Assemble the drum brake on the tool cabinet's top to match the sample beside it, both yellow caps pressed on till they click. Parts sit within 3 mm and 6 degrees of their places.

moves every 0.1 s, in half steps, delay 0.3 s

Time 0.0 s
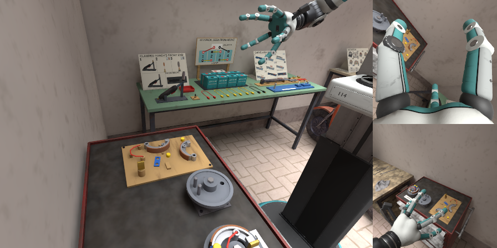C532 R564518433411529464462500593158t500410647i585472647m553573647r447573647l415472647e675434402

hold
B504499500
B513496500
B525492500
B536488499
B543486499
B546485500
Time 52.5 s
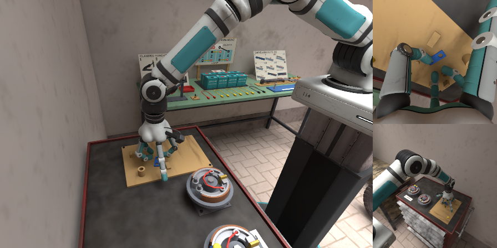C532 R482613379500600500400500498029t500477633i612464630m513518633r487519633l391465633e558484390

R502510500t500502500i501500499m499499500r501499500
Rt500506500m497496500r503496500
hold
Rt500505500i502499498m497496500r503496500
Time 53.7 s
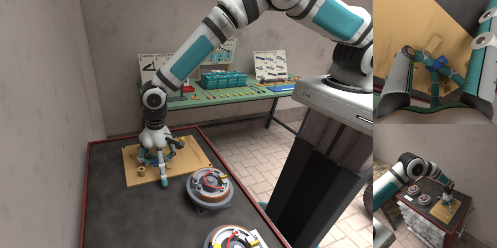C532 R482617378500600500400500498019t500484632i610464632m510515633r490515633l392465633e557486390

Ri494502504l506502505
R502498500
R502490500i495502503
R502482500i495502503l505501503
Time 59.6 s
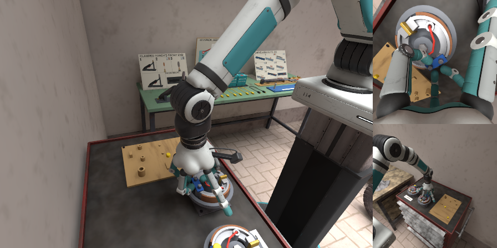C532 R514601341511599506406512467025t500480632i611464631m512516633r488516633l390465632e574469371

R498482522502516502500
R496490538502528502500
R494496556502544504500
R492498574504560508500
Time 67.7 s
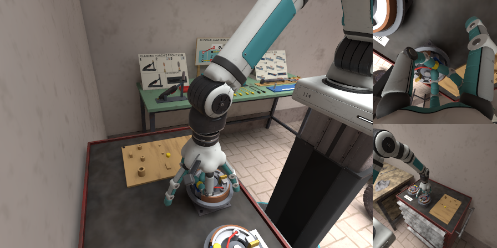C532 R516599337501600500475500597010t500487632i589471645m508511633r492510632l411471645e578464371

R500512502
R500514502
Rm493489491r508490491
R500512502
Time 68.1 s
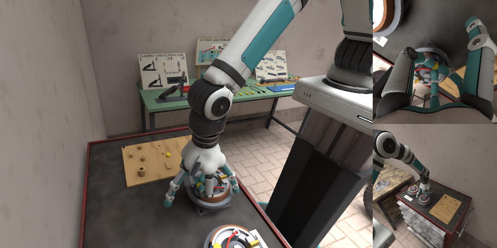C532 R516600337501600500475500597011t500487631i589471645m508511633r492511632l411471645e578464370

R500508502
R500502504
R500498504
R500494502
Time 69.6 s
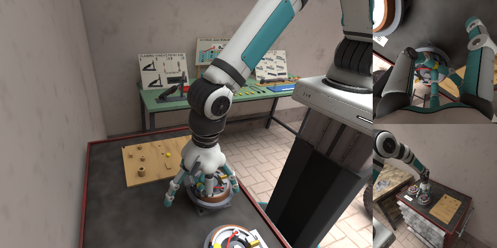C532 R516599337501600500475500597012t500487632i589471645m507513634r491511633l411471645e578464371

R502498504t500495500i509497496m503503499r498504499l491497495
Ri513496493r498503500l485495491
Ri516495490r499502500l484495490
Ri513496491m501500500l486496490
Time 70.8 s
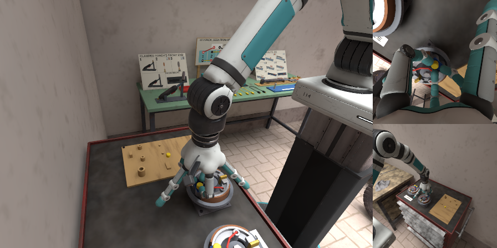C532 R516599337501600500475500597022t500481632i610464632m511515633r488516633l388464630e579463371

R490480522500508500500
R482488540500514500500t500499500
R470494566500522500500l498499498
R460498584500530500500l498499498
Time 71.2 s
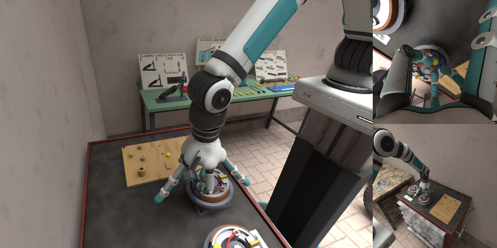C532 R515595338501600500476500597023t500481633i612464630m511516633r488516633l390465632e580461373

R451500600500536500500
R447502608500540500500
R447510610502540502500l496499496
R449520606502538502500
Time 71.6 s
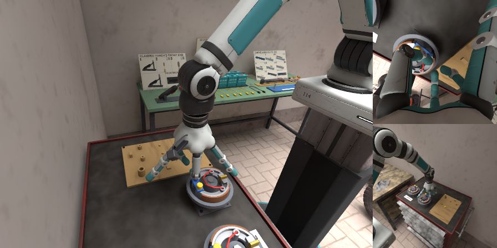C532 R508594352501600500495500600023t500480632i612464630m511516633r488516633l392465633e576462381

R455532594500534502500
R464542576500528502500
R476544550502518500500
R488540530502510500500
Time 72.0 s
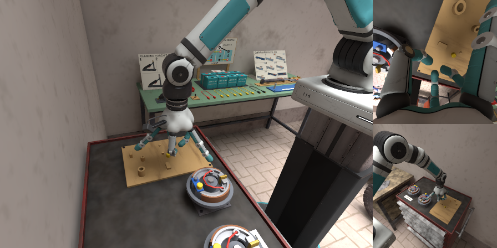C532 R496597376501600500525500597023t500480632i612464630m511516633r488516633l392465633e569467391

R496530514
R502520504500502502500
R502508500
R502502500
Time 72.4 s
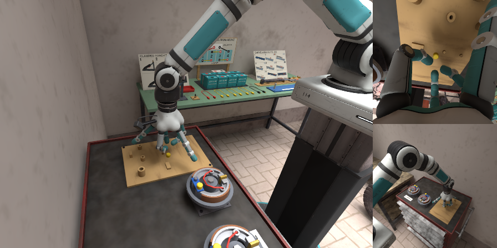C532 R491607385501600500537500593023t500480632i612464630m511516633r488516633l392465633e563474394

hold
hold
hold
hold
R504498500
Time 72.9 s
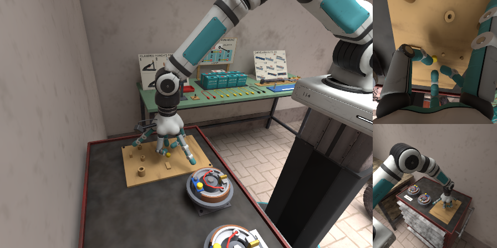C532 R491609385500600500537500593023t500480632i612464630m511516633r488516633l392465633e563474394

hold
R502498500
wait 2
R502502500
R502506500
R504514500
R504520500
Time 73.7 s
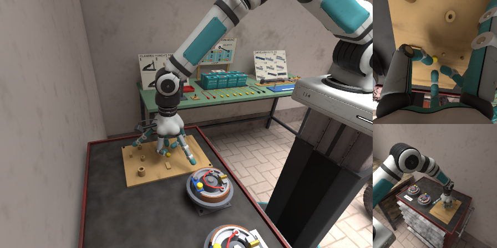C532 R491609385500600500537500593023t500480632i612464630m511516633r488516633l392465633e563474394

R504522500
R502520500
R502514502
R502508502t500501500i501499499m499498500r501499500
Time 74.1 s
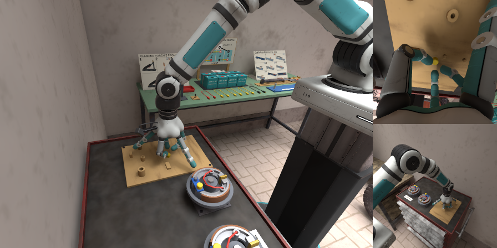C532 R492613385500600500537500593023t500480632i612464630m511516633r488516633l392465633e562477393

Rt500505500m497496500r503496500
R502500500m497496500
Rt500505500i501500499m497495500r503496500
Rt500505500m497495500r503496500
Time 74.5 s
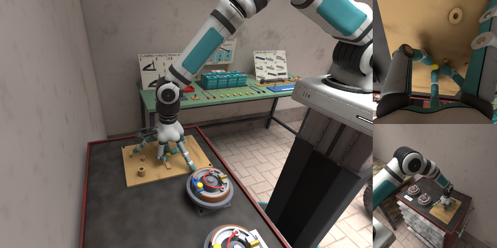C532 R492616385500600500537500593022t500481632i612464630m511515633r489515633l392465633e561478393

Rt500499500m500499500r502498500
Rt500502498m498498497r502498498
Rt500504496i498501502m497496495r503497496l499499499
Rt500507495i495502505m496495495r503496495l502501502
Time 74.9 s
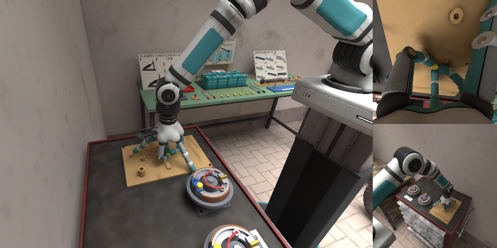C532 R492616385500600500537500593012t500486633i612464630m508511634r491511634l392465633e561478393

Ri493502506l505501504
R502498502i492502506r503496497l505502504
Ri494502505l505502504
Ri496501503l504501503
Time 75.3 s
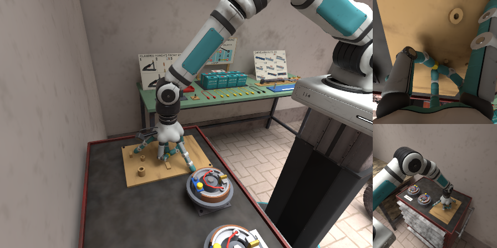C532 R492616385500600500537500593011t500486632i608465634m508511632r492510632l393465635e561479393

Ri495502503l503501502
R502488500i497501502
R502476500
R502460502t500506496i495502503l503501502
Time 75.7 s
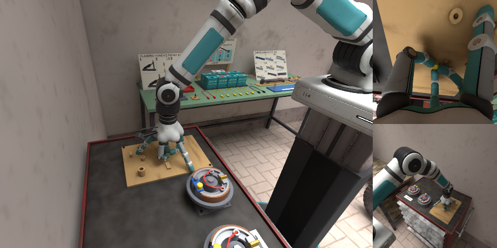C532 R492616385500600500537500593011t500487632i603467638m508511632r492511632l398467638e561478393

R504446498
R508438486
R520436466i496501502l502501501
R534442438
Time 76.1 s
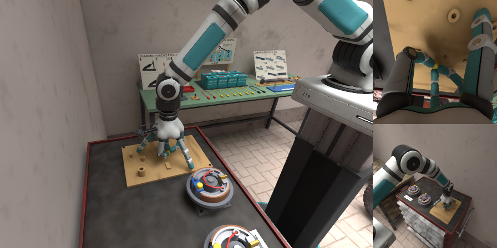C532 R492610385500600500537500593011t500487632i598468641m508511632r492510632l401468640e564473394

R549454412
R557472394i497501501m497495497l503501501
R559486388
R557496394i497501501l504501502
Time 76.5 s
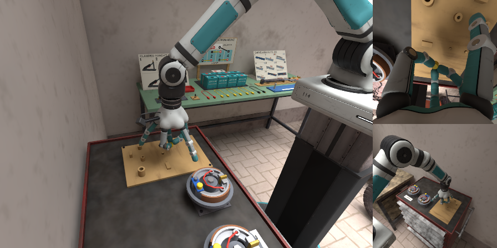C532 R497597375500600500537500593011t500487632i593470643m508511632r492510632l404469642e572464388

R553502408l504501502
R538506434
R524506460
R512502482
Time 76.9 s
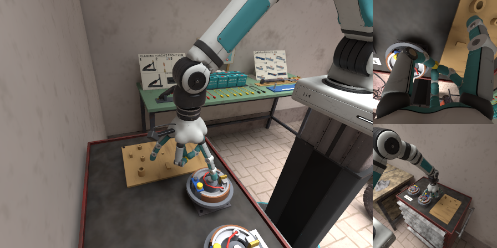C532 R509595351500600500537500593010t500487632i590471645m508511632r492510632l407470644e578461377

hold
hold
hold
hold
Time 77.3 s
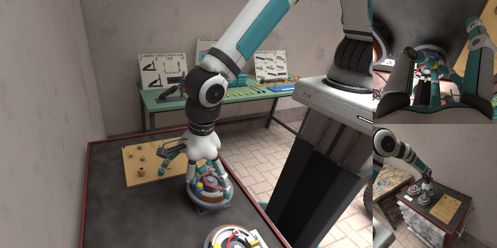C532 R514596343500600500537500593010t500487632i590471645m508511632r492510632l410471645e579461374

hold
R500500504
hold
R500498504
hold
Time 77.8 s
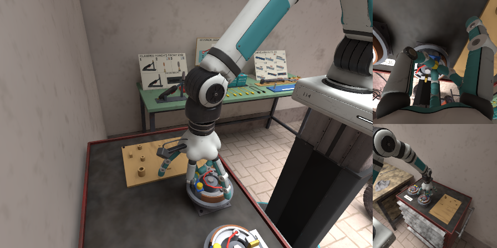C532 R514596343500600500537500593010t500487632i590471645m508511632r492510632l410471645e579461374

hold
R502498502502502500500t500508494r503495496
Rt500512490i501500500m495491493r506491492
Rm494491493
R500500504502500500500t500513489i499500500m494490492r507490491
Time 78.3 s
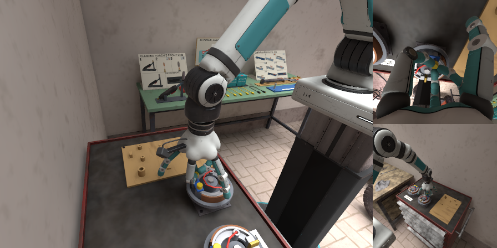C532 R513596343500600501538499593010t500487632i590471645m508511632r492510632l410471645e579461374

R500504504l501500500
R502506504
R502508502
R500508502
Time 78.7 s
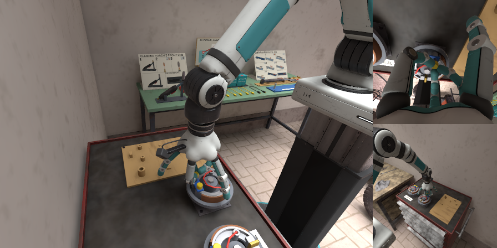C532 R513597343500600502538498593010t500487632i589471645m507511632r492510632l410471645e578462374

R500508502
R502510504
R500512504
R500510504
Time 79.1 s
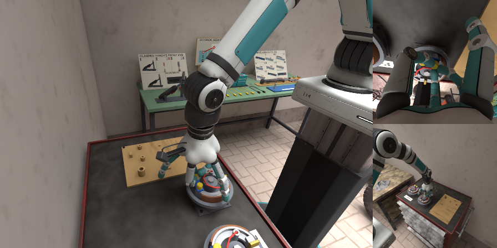C532 R513599343500600502538498593010t500487632i589471645m507511632r492510632l411471645e578463373

R500512504
R500512502
R502512504
hold
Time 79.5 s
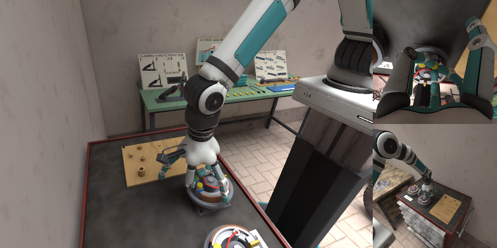C532 R513600343500600502538498593011t500487631i589471645m507511632r491511632l411471645e577464373

R500506504
R500500504
R500496504
R502492504
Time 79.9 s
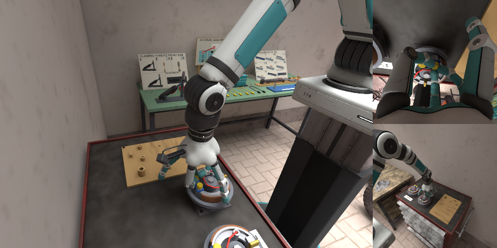C532 R513600343500600502538498593011t500487631i589471645m507512632r491511632l411471645e577464373

hold
hold
hold
R502498504
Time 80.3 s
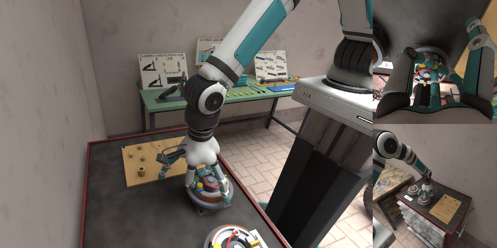C532 R514599343500600502538498593010t500487632i589471645m507511633r491510633l411471645e577463373

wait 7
Rt500509493m496492494r506493493
R500496502t500503498m499498498r502498498
R500494502t500499500m500501500r500501500
Rr499501500
Rt500498500m501501500
Rt500498500i502500499m502502500r499502500l498500499
Rt500495500i512496493m503504500r498504500l489496494
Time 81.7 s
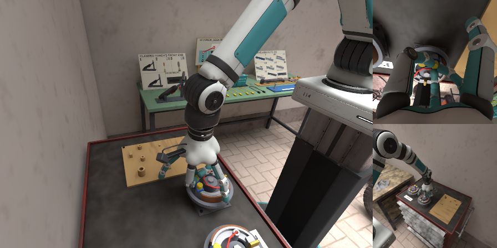C532 R513599343500600502538498593011t500487632i589471645m507511633r491511633l411471645e578463373

Ri516495491r498504500l484495491
Ri514495492m502502500l487496492
Ri512496491l488496491
Ri509497493l491497492
hold
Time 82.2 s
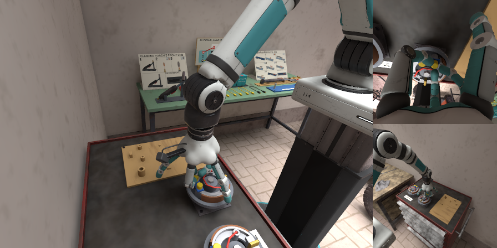C532 R513599343500600502538498593020t500482632i601467638m510515632r489514632l399467639e578463373

Rt500500501i504499497l496499496
hold
R502496504
R502492504
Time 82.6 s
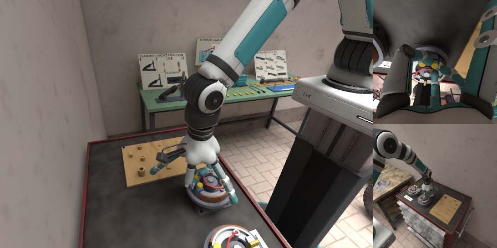C532 R513599343500600502538498593021t500481632i612463630m511515632r489515633l389464630e578463373

R502486502
R500476502
R500466504498500502500
R500458514496500508500
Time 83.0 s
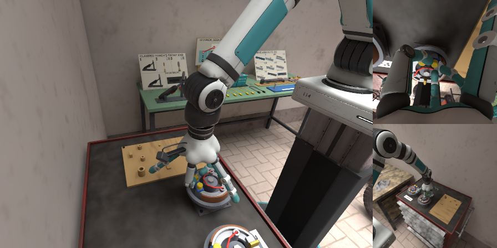C532 R514598343500600502538498593021t500481633i613463629m511515632r489515633l388464629e578462374

R500452524492500514500
R498448536488500524500
R494448548486500532500
R492448562486500542500
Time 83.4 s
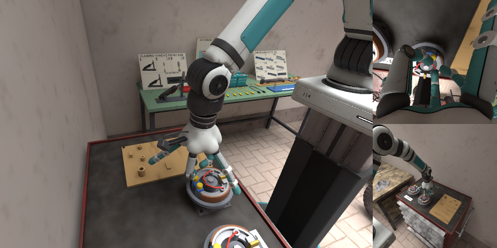C532 R513589346495600499538503593021t500481633i613463629m511515632r489515633l388464629e584456378

R494452564488500544500
R498468546494500532500
R498484524498500516500
R496492512498500510500
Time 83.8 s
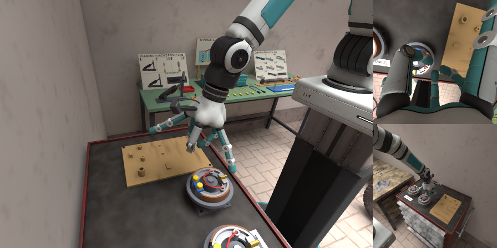C532 R511578357467594489534523591021t500481633i613463629m511515632r489515633l388464629e597445388

R498492514498502510500
R500490516498502510500
R500488516498500510500
R498488516500500510500
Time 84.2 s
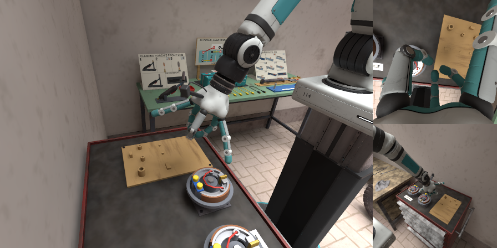C532 R509576361457589487531528591021t500481633i613463629m511515632r489515633l388464629e600442390

R500490516500500508500
R500490512498500508500
R500490512496500510500
R500490518498500512500
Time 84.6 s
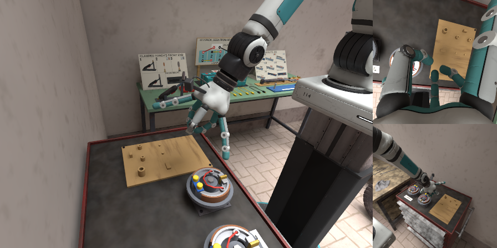C532 R509574364451586486529531590021t500481633i613463629m511515632r489515633l388464629e602441391

R498478536500502522500
R494466552500504536500
R492458562500504544500
R496462552500504540500
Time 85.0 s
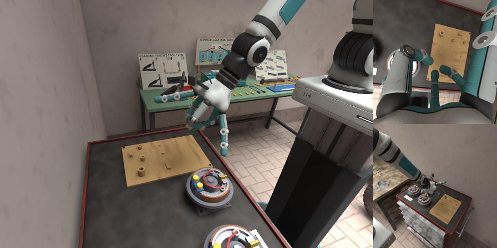C532 R508571367443581484526536590021t500481633i613463629m511515632r489515633l388464629e605440393

R496470538500504530500
R496482526502502520500
R498488514502502512500
hold
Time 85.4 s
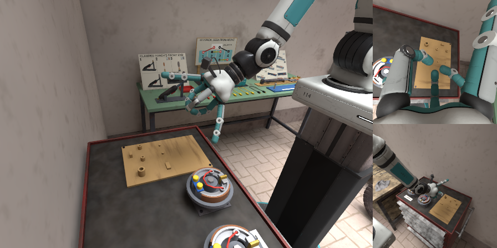C532 R506562378422561486518542589021t500481633i613463629m511515632r489515633l388464629e609438397

R502498502
hold
hold
hold
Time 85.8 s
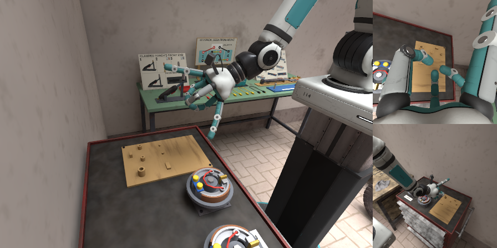C532 R506561380419557488516542589021t500481633i613463629m511515632r489515633l388464629e609438397

hold
hold
hold
hold
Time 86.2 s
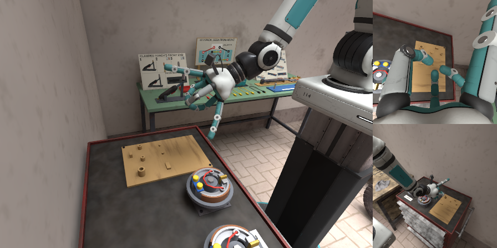C532 R506561380419557488516542589021t500481633i613463629m511515632r489515633l388464629e609438397

hold
hold
hold
hold
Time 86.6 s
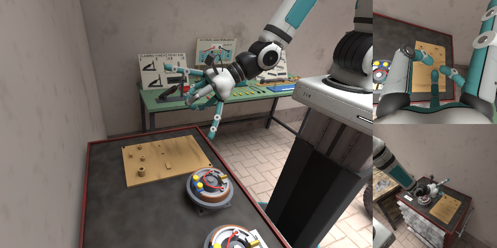C532 R506561380419557488516542589021t500481633i613463629m511515632r489515633l388464629e609438397

done
